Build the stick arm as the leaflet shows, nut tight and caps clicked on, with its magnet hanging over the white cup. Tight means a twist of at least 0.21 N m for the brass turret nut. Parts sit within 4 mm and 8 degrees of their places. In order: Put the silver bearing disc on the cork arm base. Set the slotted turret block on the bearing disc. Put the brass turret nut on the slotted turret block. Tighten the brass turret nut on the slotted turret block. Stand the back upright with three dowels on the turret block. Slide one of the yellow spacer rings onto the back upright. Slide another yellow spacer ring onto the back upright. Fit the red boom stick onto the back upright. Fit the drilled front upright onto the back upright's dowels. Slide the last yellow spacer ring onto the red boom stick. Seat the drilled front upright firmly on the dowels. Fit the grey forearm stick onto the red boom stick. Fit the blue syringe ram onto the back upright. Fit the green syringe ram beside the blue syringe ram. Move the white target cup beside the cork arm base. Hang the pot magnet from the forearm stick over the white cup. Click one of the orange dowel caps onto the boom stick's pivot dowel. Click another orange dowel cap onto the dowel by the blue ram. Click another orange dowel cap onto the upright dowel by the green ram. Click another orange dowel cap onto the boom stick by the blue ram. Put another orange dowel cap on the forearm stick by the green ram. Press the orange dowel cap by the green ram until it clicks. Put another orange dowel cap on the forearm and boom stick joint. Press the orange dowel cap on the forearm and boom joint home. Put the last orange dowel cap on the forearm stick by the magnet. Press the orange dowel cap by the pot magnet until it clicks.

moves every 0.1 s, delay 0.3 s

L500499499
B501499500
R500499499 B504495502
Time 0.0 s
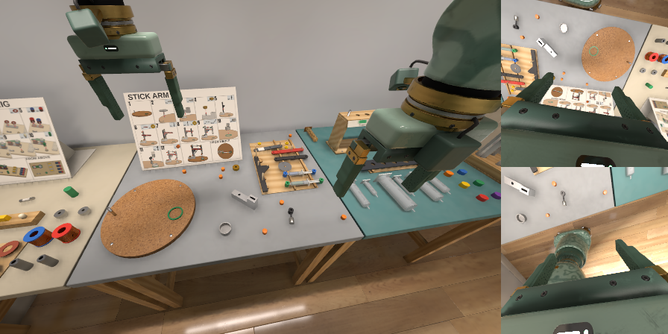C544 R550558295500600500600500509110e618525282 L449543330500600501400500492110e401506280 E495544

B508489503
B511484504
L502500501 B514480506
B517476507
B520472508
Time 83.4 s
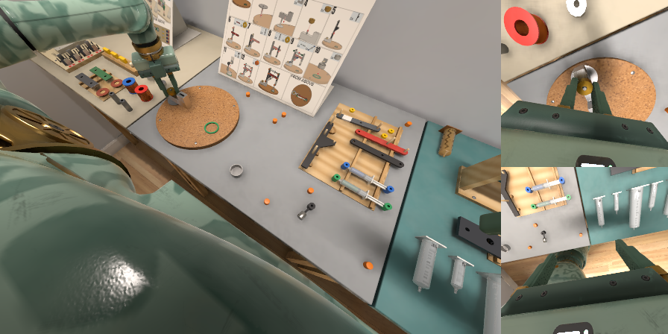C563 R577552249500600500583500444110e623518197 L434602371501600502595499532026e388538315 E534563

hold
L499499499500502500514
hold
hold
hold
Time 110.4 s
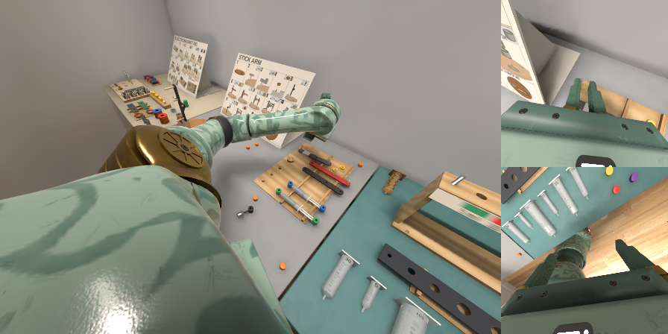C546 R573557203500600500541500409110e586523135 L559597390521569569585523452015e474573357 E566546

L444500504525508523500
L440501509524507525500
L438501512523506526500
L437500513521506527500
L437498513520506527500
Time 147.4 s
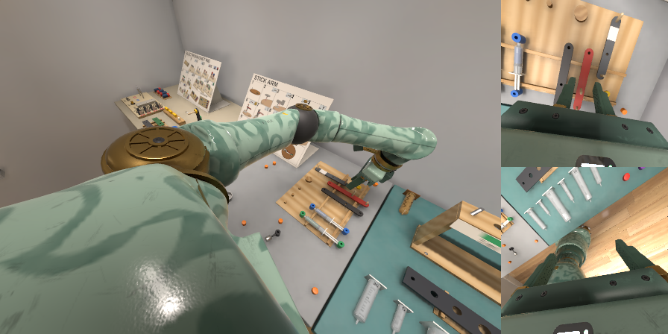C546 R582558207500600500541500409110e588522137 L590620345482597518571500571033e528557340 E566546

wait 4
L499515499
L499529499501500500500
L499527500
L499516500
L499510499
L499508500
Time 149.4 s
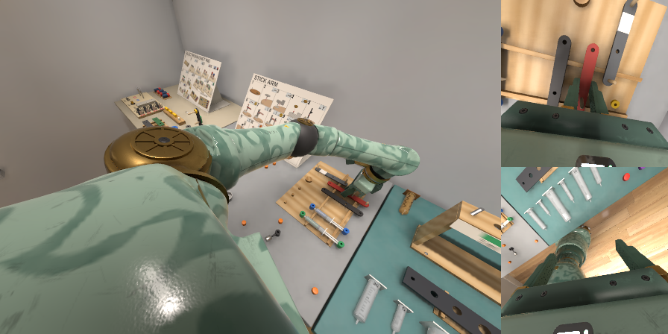C546 R582558207500600500541500409110e588522138 L590633345482596519571500571019e529565336 E566546

L499495500
L499491500
L499486500
L498483500501500500500
L495480502506500497500
L491479506513501494500
L482480513518500493500
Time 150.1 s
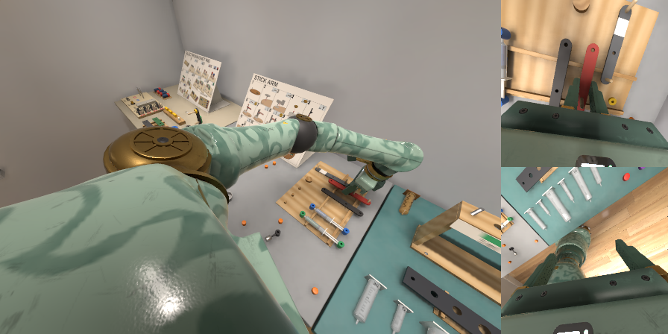C546 R582558207500600500541500409110e588522137 L590629345482596519571499571019e529563337 E566546

L472481521521499492500
L460483528523499491500
L451485533526499491500
L446489532527499491500
L445491528526500490500
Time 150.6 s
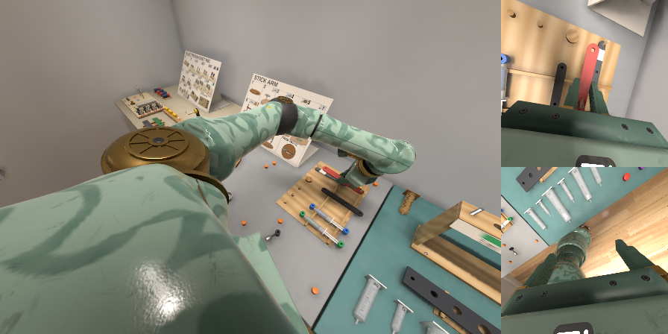C546 R582558207500600500541500409110e588522138 L580618352495588547569469566019e518557348 E566546

L443492525525501490500
L441494522524501490500
L440494519523501489500
L440492517522501489500
L439491515521501490500
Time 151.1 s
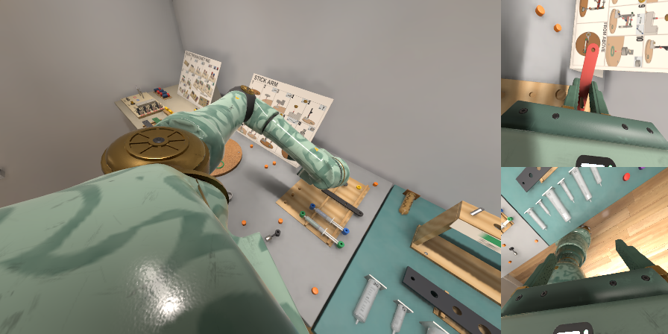C546 R582558207500600500541500409110e588522137 L550613367510556582558430541019e493555360 E566546

L439490514520501490500
L439489513518502490500
L438488511517502490500
L438487510514502489500
L438487510511502489500
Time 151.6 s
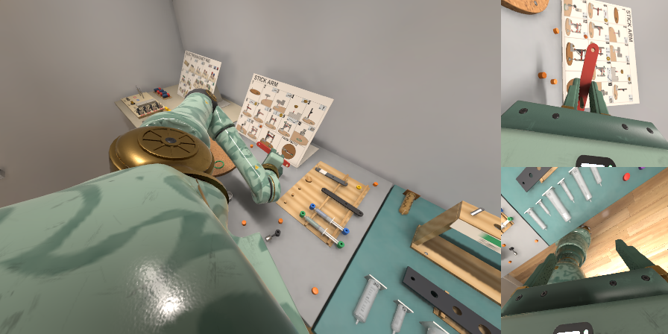C546 R582558207500600500541500409110e588522137 L518608375520519596542410509019e466557362 E566546

L439486511508503489500
L440485511507504489500
L441484512505505490500
L443483515502507491500
L448483518499509492500
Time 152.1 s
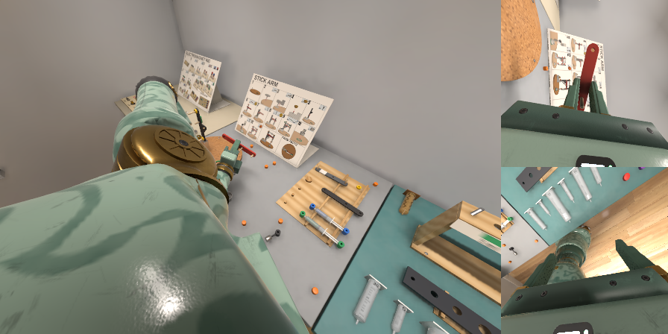C546 R582558207500600500541500409110e588522137 L485601380526494596521403488019e441548357 E566546

L454484519495511493500e492463488
L465490518492512495500
L476496515490511496500
L486499511491508498500
L492500506493505499500
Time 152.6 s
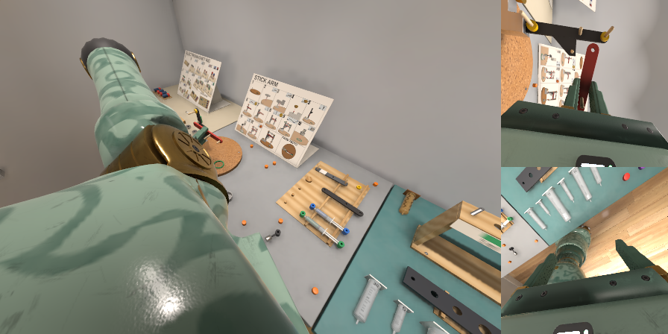C546 R582557207500600500541500409110e588522137 L457593389541490591503401488019e429528349 E566546

L496500502496502500500
hold
hold
hold
hold
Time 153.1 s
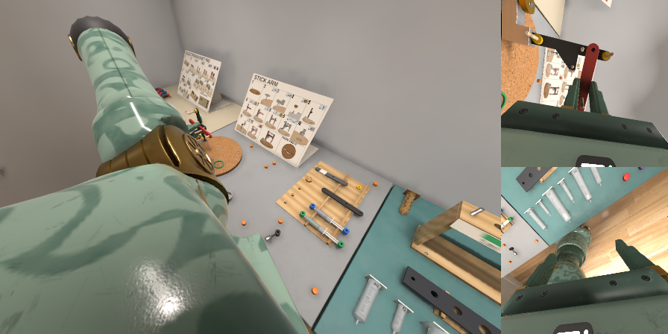C546 R582557207500600500541500409110e588522137 L451592393551500586500400500019e431521348 E566546

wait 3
L502506502499500498500
L503512504497501497500
L502510503
L500503501499500499500
hold
hold
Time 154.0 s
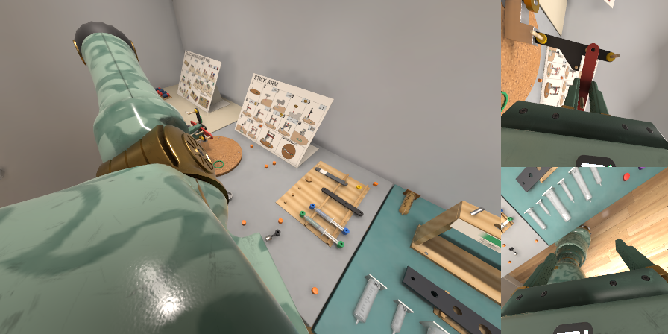C546 R582557207500600500541500409110e588522138 L452595394551500586497400502019e431523349 E566546

hold
L500500500
L501500500
L502499502
L503499503
L503500503
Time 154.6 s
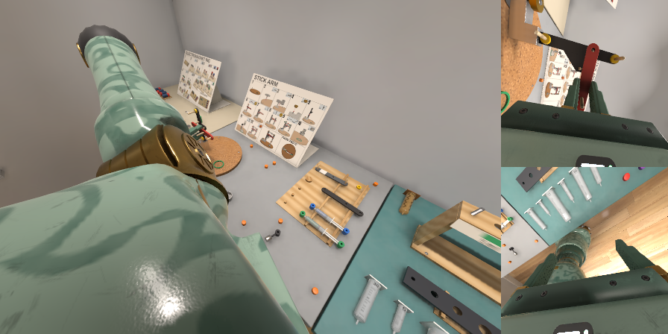C546 R582557207500600500541500409110e588522137 L452596394551501586496400503019e431524349 E566546

L503500503
L503499503
L503499503
L504500503
L504500503
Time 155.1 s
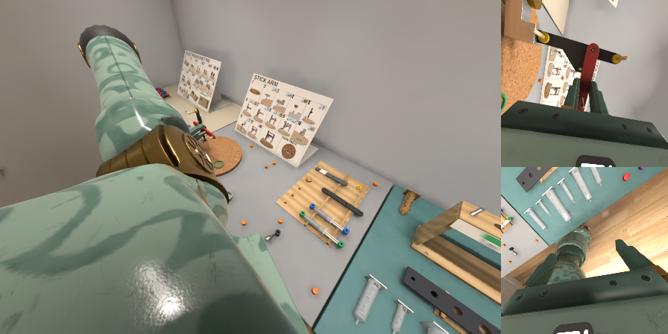C546 R582557207500600500541500409110e588522137 L454596396551501586496400503019e432524349 E566546

L503499503
L503499503
L503500503
L503500503
hold
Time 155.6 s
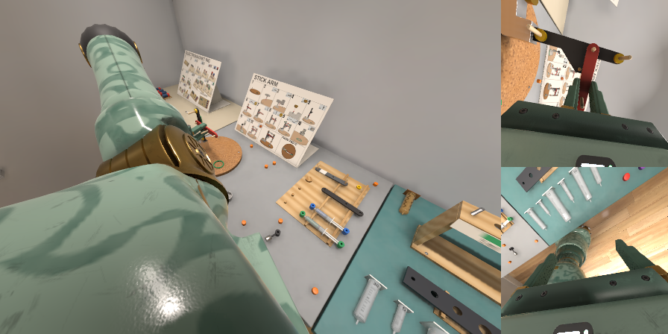C546 R582557207500600500541500409110e588522137 L455596398551501586496400503019e432523349 E566546

hold
L500499500
hold
hold
L500501500502500502515
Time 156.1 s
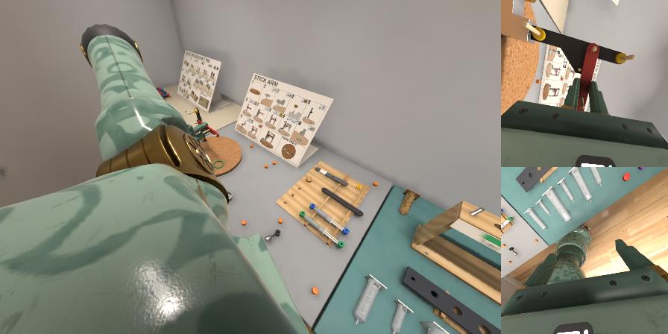C546 R582557207500600500541500409110e588522137 L456596399551501586496400503019e432524350 E566546

L500502500503500503500
L500501500502500502500
hold
hold
hold
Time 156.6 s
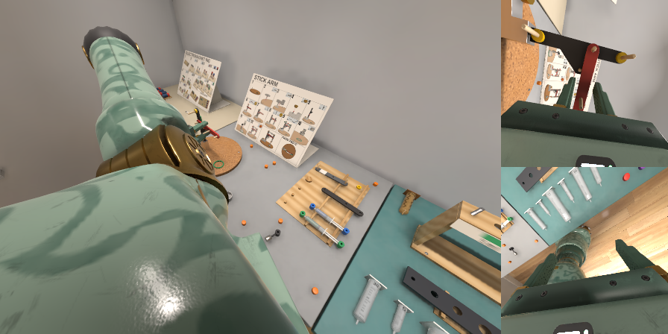C546 R582557207500600500541500409110e588522137 L457596399551500586499400500034e433524350 E566546

hold
L495500495
L490500490
L485500486
L481502483500499501500
L478509484497493504500
L478516487494487507500
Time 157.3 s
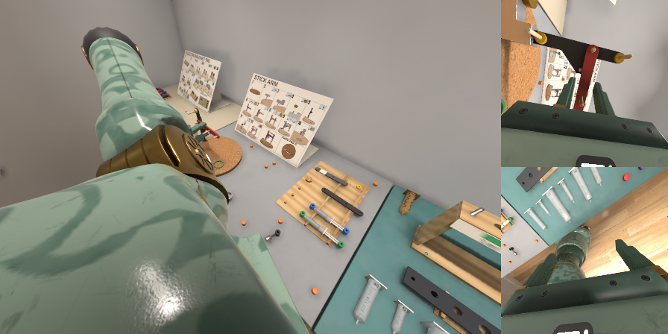C546 R582557207500600500541500409110e588522137 L454596397551500586499400500034e432525350 E566546

L485521486492486508500
L494525484491487506500
L508525483492490504500
L522523484493492503500
L539519485494494501500
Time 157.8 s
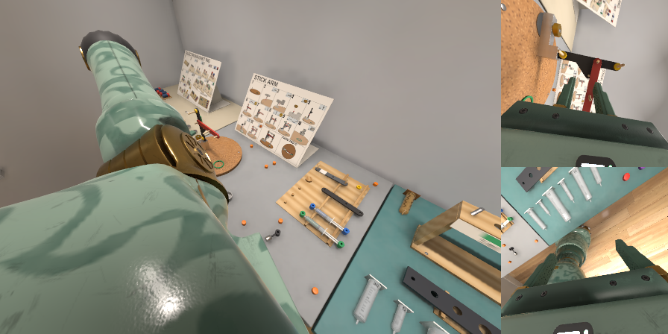C546 R582557207500600500541500409110e588522138 L444603389537511592508401508034e431526349 E566546

L552515488495495499500
L558509494
L561504500499498500500
L561502504499497502500
L561502506498497505500
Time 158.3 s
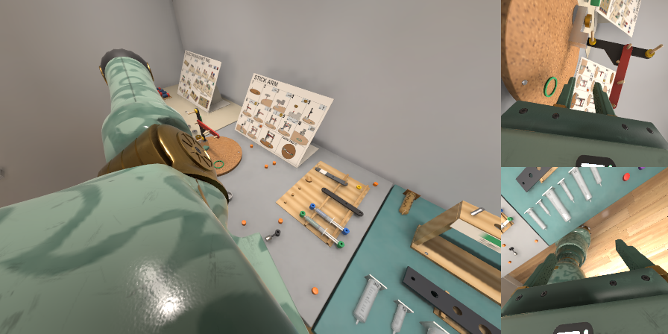C546 R582557207500600500541500409110e588522138 L460614381523524594509403522034e434535353 E566546

L561504502495498507500
L560507495491499509500
L560508488488501511500
L560508484486502511500
L560506481485503512500
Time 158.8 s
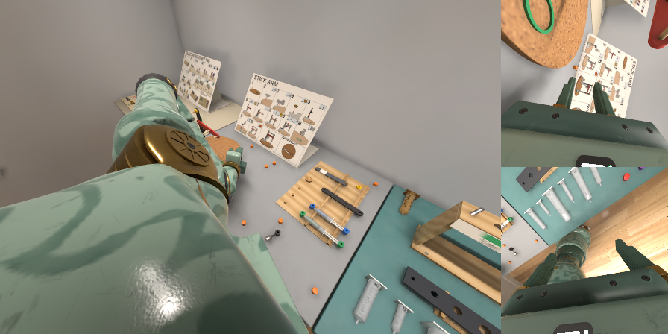C546 R582557207500600500541500409110e588522137 L493617382516530594514405527034e443548358 E566546

L559505479484505513500
L558503476482506513500e547510503
L557501475482506513500e550506501
L557499473481506513500
L555498471480506514500
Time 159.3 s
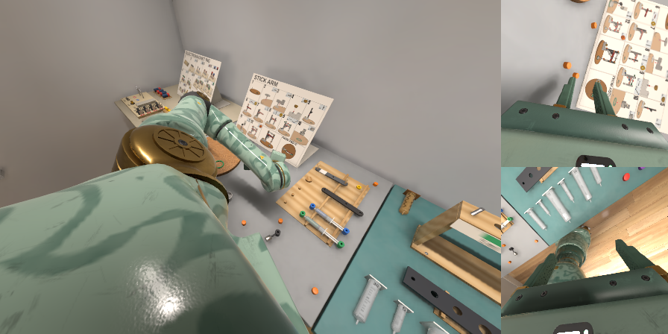C546 R582557207500600500541500409110e588522137 L526621373510556582536421549034e464559362 E566546

L553498468479506514500
L552499465479506513500
L548500463479506513500
L543501463479505512500
L534501467481504509500
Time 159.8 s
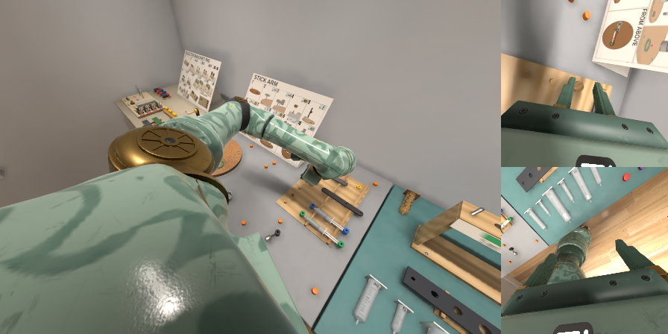C546 R581557207500600500541500409110e588522138 L557620358500583556560455566034e493562359 E566546

L526501473485503507500
L516501481490502505500
L509501488493501503500
L504500494
hold
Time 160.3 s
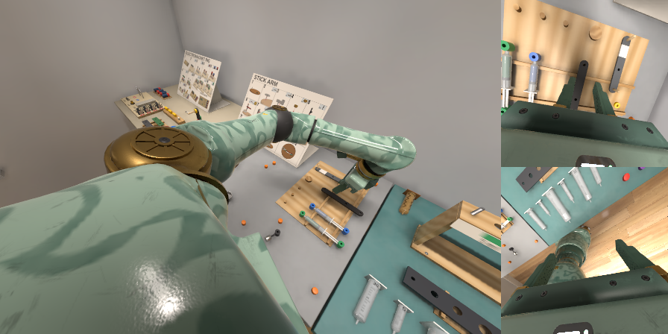C546 R581557207500600500541500409110e588522138 L578621340484596524571494570034e518562347 E566546

hold
hold
hold
hold
hold
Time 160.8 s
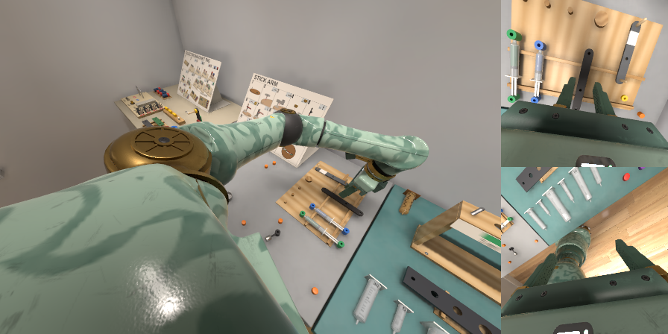C546 R581557207500600500541500409110e588522138 L581621337482597519572500569034e521563344 E566546

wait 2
L499512499500501500500
L499524499
L499523499500501499500
L499515500
L499510500
L499508499
L499506500
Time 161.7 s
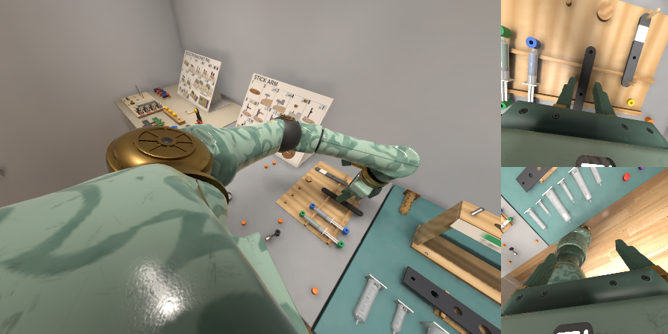C546 R581557207500600500541500409110e588522137 L581629337482597519573500568034e521567343 E566546

L500504500
hold
hold
L499499500500500500466
hold
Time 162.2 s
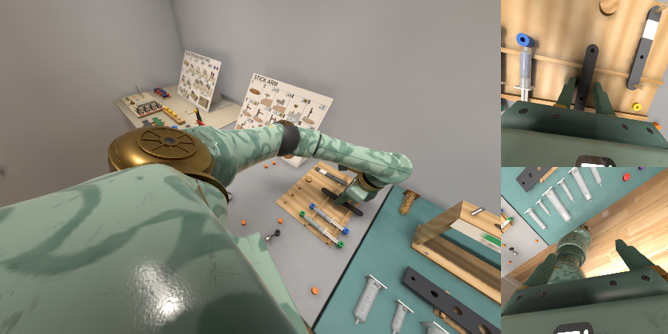C546 R581557207500600500541500409110e588522137 L581633337483597519573500568034e521569342 E566546

hold
L500500500
hold
hold
L499496500
L499491500
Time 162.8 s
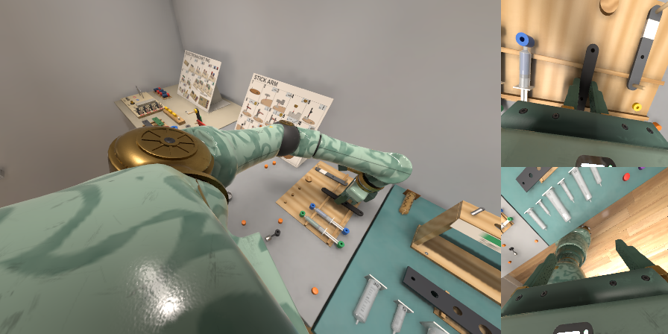C546 R581557207500600500541500409110e588522138 L581633337483597519573500568019e521569342 E566546

L499485500
L498482502500501500500
L493479508501508501500
L486477515502515501500
L474480522502520504500
L462483528504524507500
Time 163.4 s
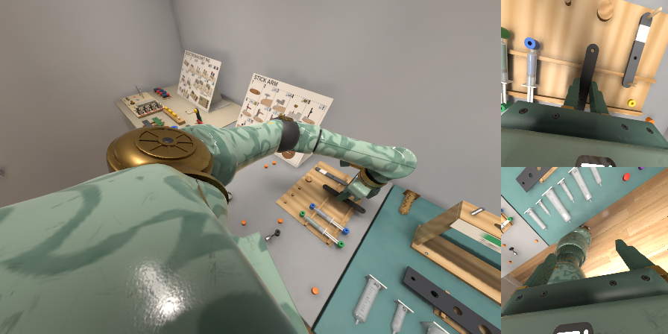C546 R581557207500600500541500409110e588522138 L580627337483597519574499568019e520567344 E566546

L452488532506526510500
L446492533507527513500
L442494533508527515500
L441497531509526517500
L439500528509524520500
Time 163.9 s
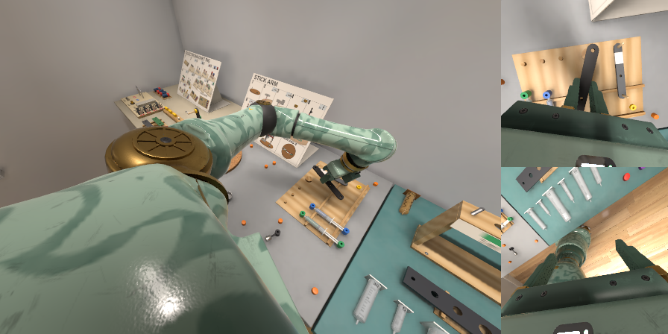C546 R581557207500600500541500409110e588522137 L564618350485594532594503535019e504561355 E566546

L438501526509523521500
L438503524510523523500
L438504521510522525500
L438503519510520526500
L439502518510519527500
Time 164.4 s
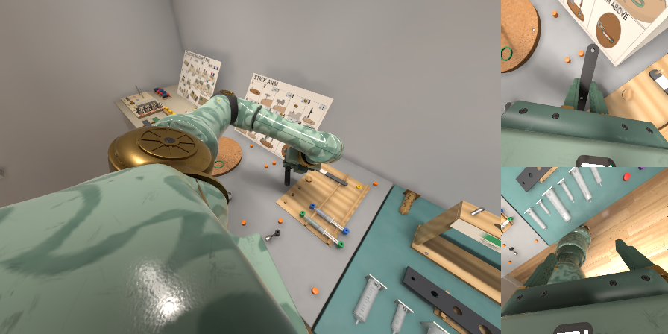C546 R581557207500600500541500409110e588522137 L532616365478580555594533491019e479558362 E566546

L440500516509519527500
L442498514509518528500
L444497512509517528500
L445496510509516528500
L447494508508515529500
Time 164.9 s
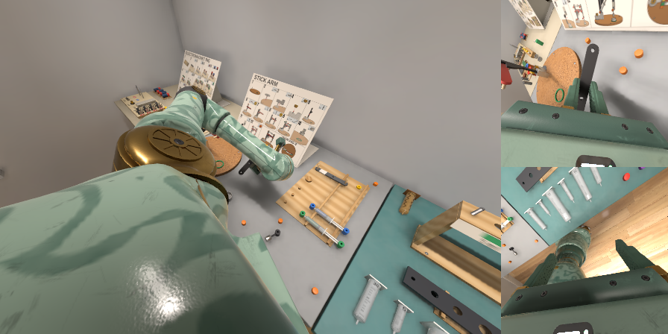C546 R581557207500600500541500409110e588522137 L499618376471555578559575469019e458555361 E566546

L449493507508515529500
L452491507508516529500
L455490506507516529500
L460490506507517528500
L464490507507518527500
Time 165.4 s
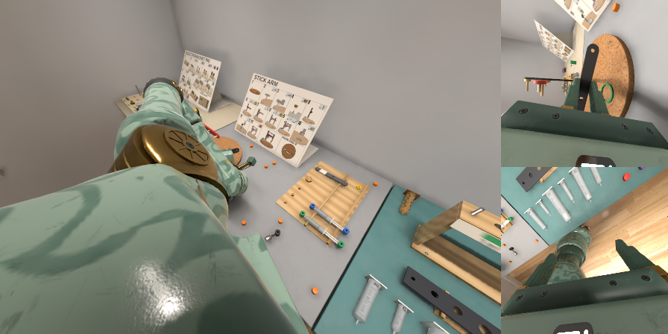C546 R581557207500600500541500409110e588522137 L470615381476526594501597474019e444548358 E566546

L467490507506518527500
L470491508505518527500
L472491509505520527500
L474491510504520526500
L477491511503520526500
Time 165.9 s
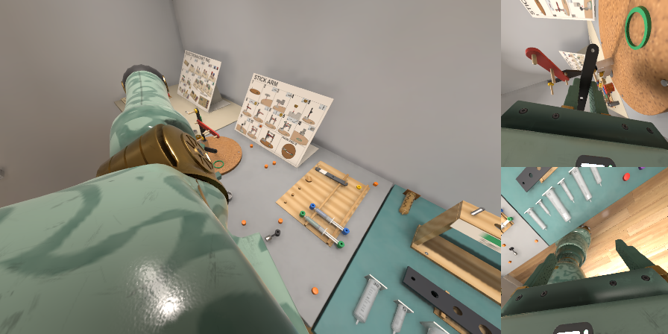C546 R581557207500600500541500409110e588522137 L449610385500505600446584496019e438541355 E566546

L480492512503521526500
L483492514503521526500
L486493517503521525500
L492494519503521523500
L499496520503520521500
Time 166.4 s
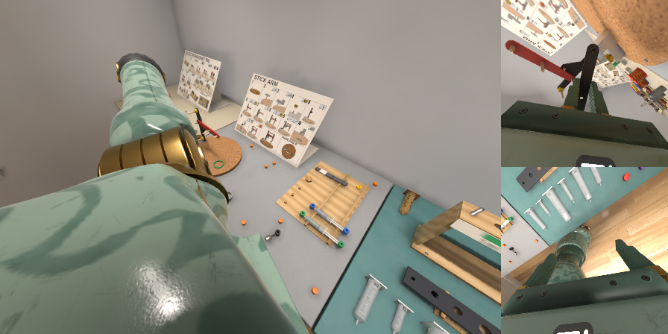C546 R581557207500600500541500409110e588522137 L435606391536507593417547529019e438536355 E566546

L504497518503517517500
L507498515503514512500
L507499511503510507500
L506500507502507505500
hold
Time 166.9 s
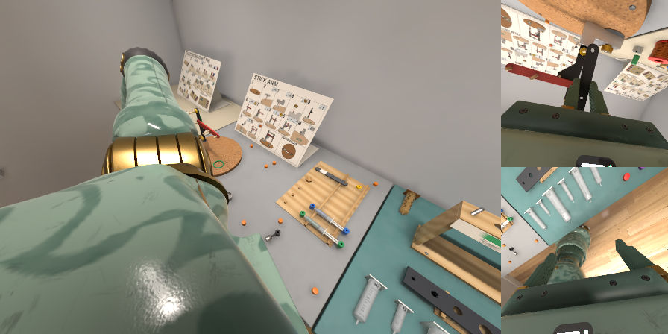C546 R581557207500600500541500409110e588522137 L433603401564522574423509563019e441533356 E566546

hold
hold
hold
hold
hold
